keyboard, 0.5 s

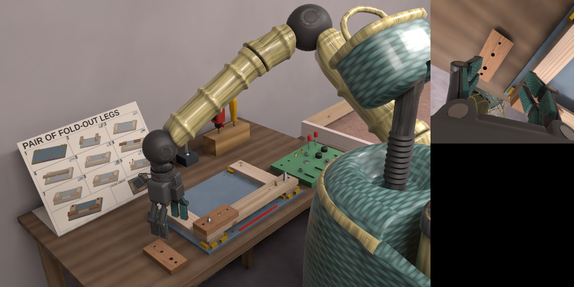R -162 758 1017, 1 100 0, 52 -1 86, 78. Camera 862, -2 46 89, 100 5 0

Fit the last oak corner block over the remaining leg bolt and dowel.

> a27 f27 s14 e14
